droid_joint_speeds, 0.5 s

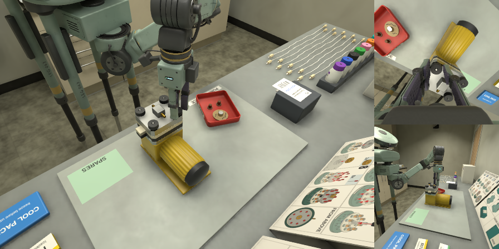R joints -40 119 66 99 56 106 92, 620 -143 179, 0 0 -100, 29 -96 0, 30. Torso joints 599. Base. Camera 879 -473 574, -38 56 -74, 81 58 2

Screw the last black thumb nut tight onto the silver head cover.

[0.07, -0.14, -0.09, 0.00, 0.10, 0.12, -1.38, 0.86, 0.002, 0.000, 0.000, 0.000]
